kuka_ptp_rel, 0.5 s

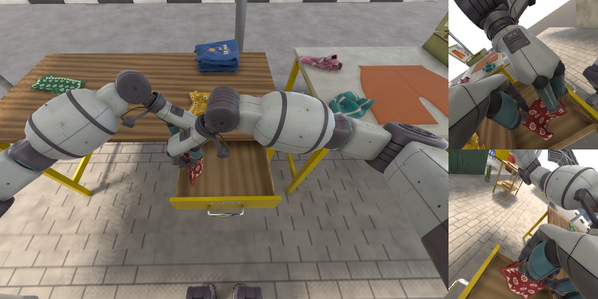R joints 84 31 -76 122 69 -64 -7, 488 118 893, 2 0 -100, -2 100 0, 0, tips 22 51 151, 29 71 154, 6 69 153. L joints 66 50 -47 115 88 -75 -39, 575 129 890, -3 0 -100, -1 100 0, 0, tips 23 -54 151, 31 -71 154, 6 -66 152. Torso joints 460. Base. Head 0 56. Camera 198 1 1406, 56 0 -83, 0 -100 0

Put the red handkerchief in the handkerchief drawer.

R: PTP_REL {A1 -2.78, A2 -0.26, A3 -2.64, A4 -2.60, A5 -3.22, A6 3.24, A7 -1.92}
L: PTP_REL {A1 -3.32, A2 -0.38, A3 -1.12, A4 -2.36, A5 -2.12, A6 2.84, A7 -3.51}
